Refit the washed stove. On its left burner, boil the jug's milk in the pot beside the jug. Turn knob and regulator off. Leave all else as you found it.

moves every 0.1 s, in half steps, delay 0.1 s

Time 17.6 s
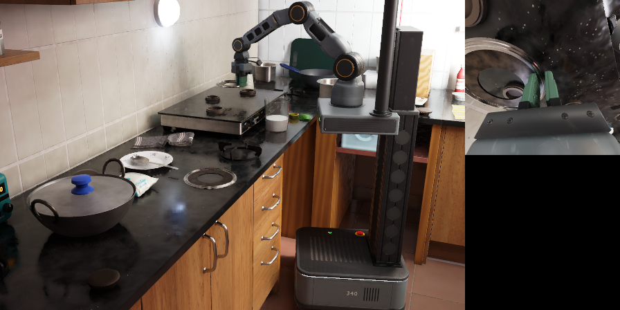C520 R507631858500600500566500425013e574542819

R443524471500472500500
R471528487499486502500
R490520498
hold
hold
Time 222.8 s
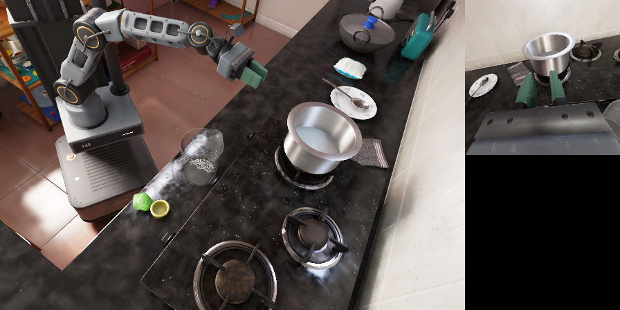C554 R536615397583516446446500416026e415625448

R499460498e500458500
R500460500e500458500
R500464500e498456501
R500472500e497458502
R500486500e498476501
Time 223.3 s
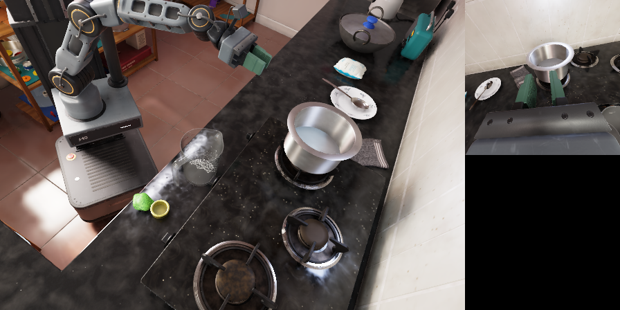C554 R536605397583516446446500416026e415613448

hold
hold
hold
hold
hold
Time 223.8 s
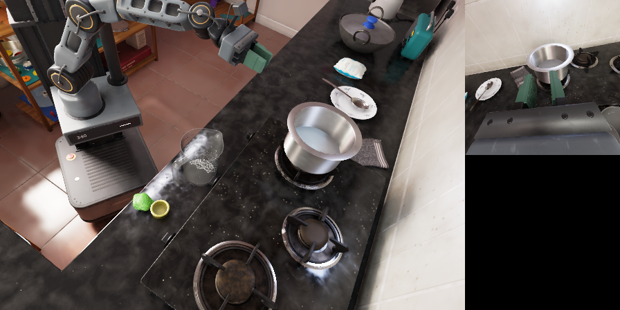C554 R536604397583516446446500416026e415610448

hold
hold
hold
hold
hold
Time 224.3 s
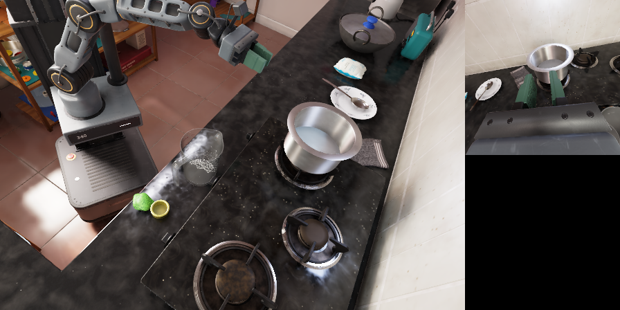C554 R536604397583516446446500416026e415610448

hold
hold
hold
hold
hold
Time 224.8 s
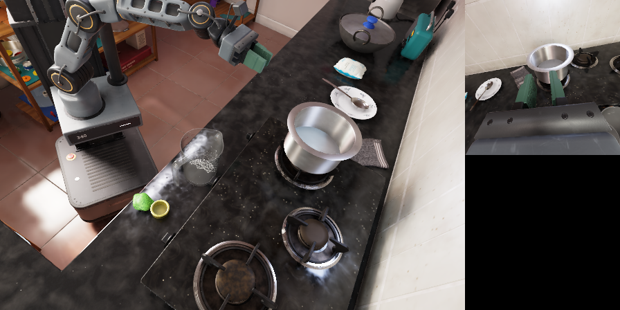C554 R536604397583516446446500416026e415610448

hold
hold
hold
hold
hold
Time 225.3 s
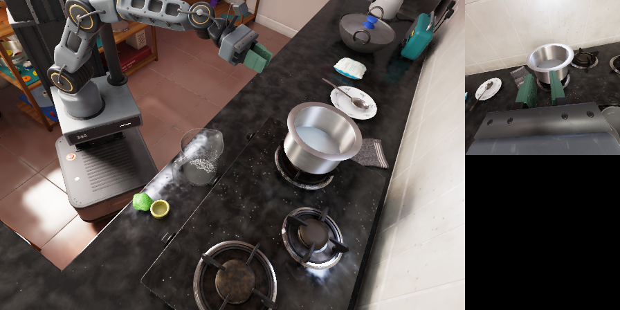C554 R536603397583516446446500416026e415610448

hold
hold
hold
hold
hold
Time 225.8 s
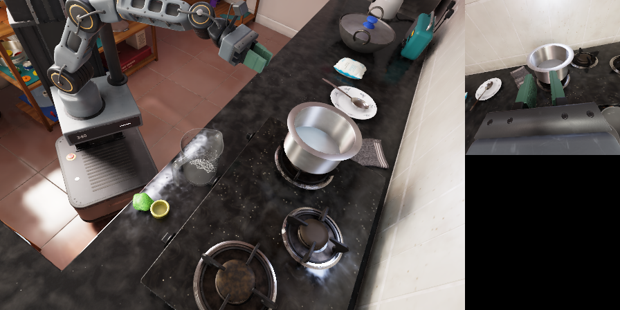C554 R536603397583516446446500416026e415610448

hold
hold
hold
hold
hold
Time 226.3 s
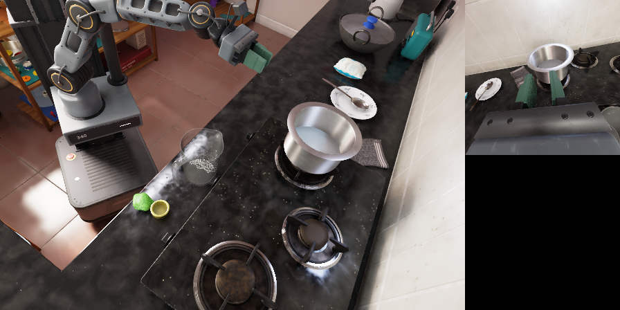C554 R536603397583516446446500416026e415610448

hold
hold
hold
hold
hold
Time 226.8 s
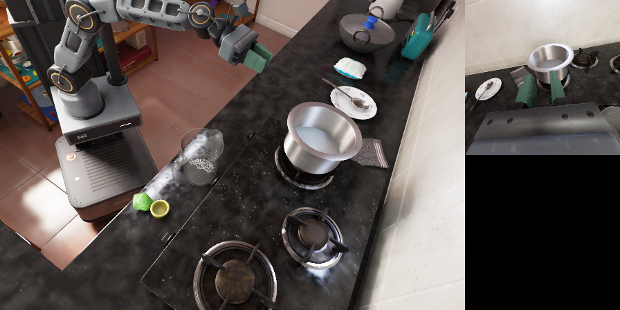C554 R536603397583516446446500416026e415610448

hold
hold
hold
hold
hold
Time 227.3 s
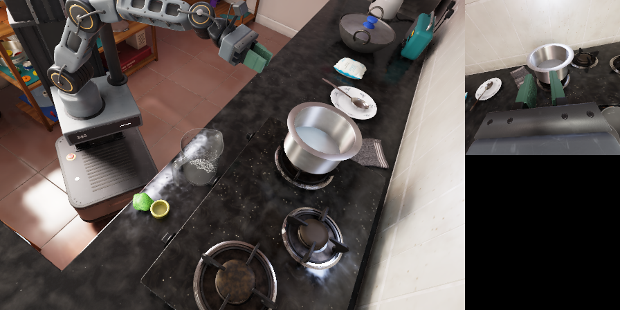C554 R536603397583516446446500416026e415610448

hold
hold
hold
hold
hold
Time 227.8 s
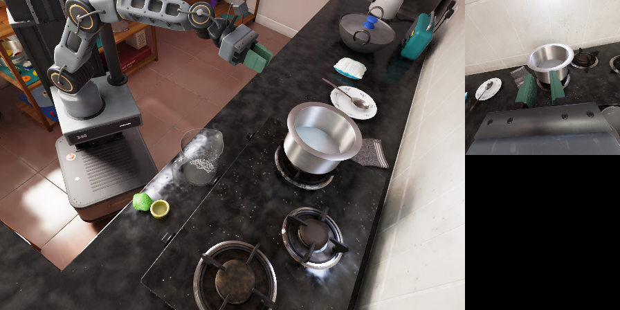C554 R536603397583516446446500416026e415610448

hold
hold
hold
hold
hold
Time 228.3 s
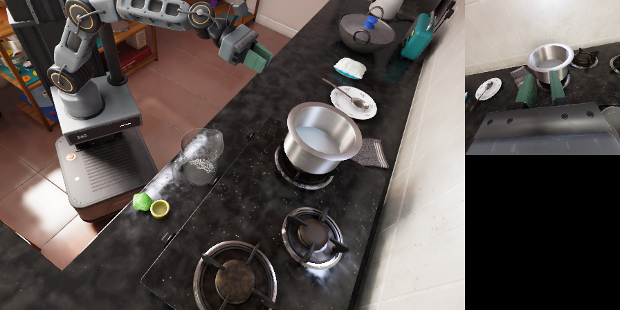C554 R536603397583516446446500416026e415610448

hold
hold
hold
hold
hold
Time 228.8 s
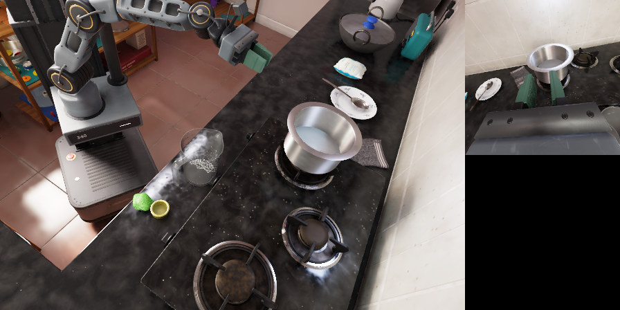C554 R536603397583516446446500416026e415610448

hold
hold
hold
hold
hold
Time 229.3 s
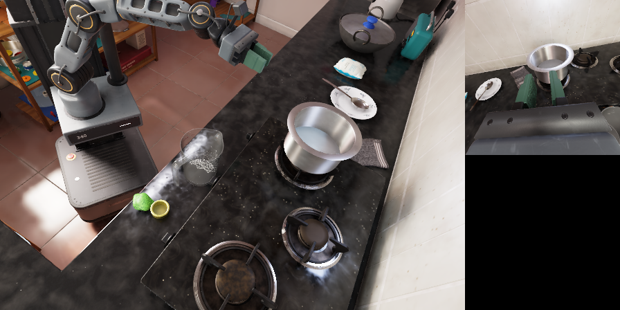C554 R536603397583516446446500416026e415610448

hold
hold
hold
hold
hold
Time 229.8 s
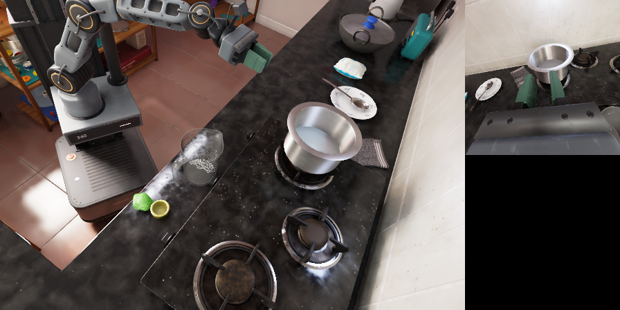C554 R536603397583516446446500416026e415610448

hold
hold
hold
hold
hold
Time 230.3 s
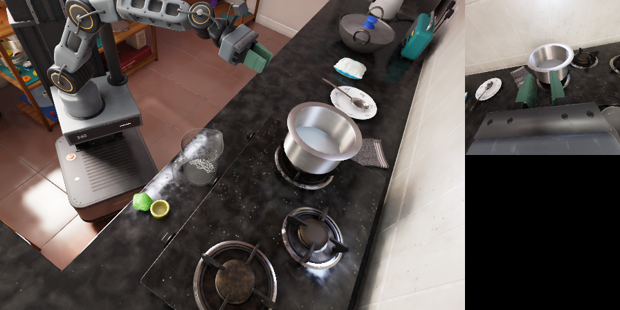C554 R536603397583516446446500416026e415610448

hold
hold
hold
hold
hold
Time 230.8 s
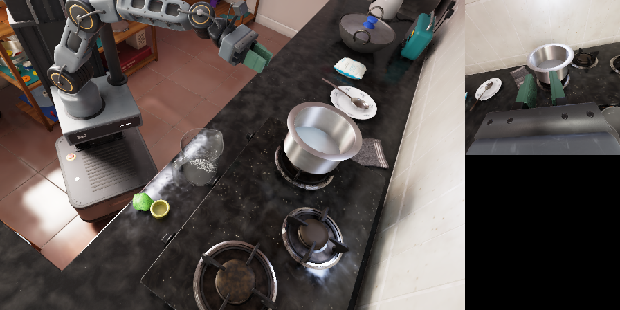C554 R536603397583516446446500416026e415610448

hold
hold
hold
hold
hold
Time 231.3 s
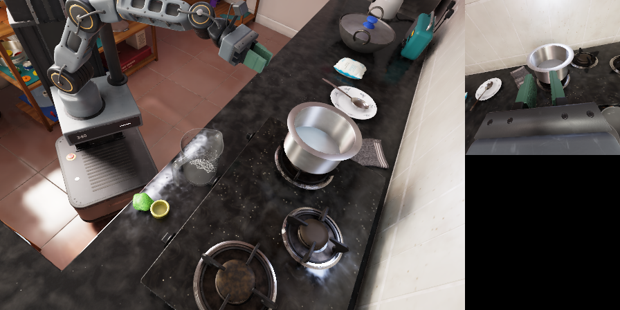C554 R536603397583516446446500416026e415610448

hold
hold
hold
hold
hold
